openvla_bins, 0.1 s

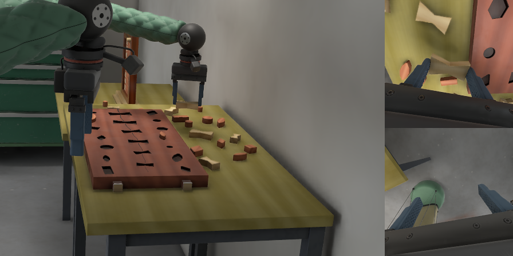R -186 15 1076, -7 96 28, 5 29 -96, 110. L -16 -86 2068, -7 96 29, -100 -7 1, 70. Base. Camera 568, 8 -96 -28

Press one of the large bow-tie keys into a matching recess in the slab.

128 128 128 128 128 128 255 108 126 129 128 122 126 138 128 128 128
